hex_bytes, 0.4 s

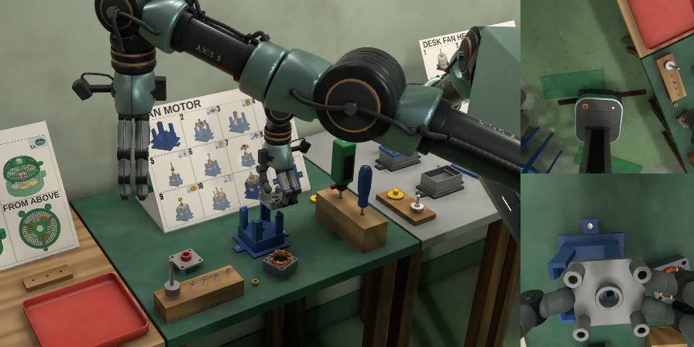R 45 839 1369, 0 100 -2, 53 -1 -85, 49, tips 0 -33 131, 12 33 134, -12 33 133. L -170 492 899, -3 100 2, -4 -2 100, 126, tips 0 75 145, 12 -74 147, -12 -74 147. Base. Camera 964, 1 49 87, 100 -1 0

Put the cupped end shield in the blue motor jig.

76672386B7DA81A837BB2800800800800800800800800800804800800800800800000800800800800800800800800800800800800
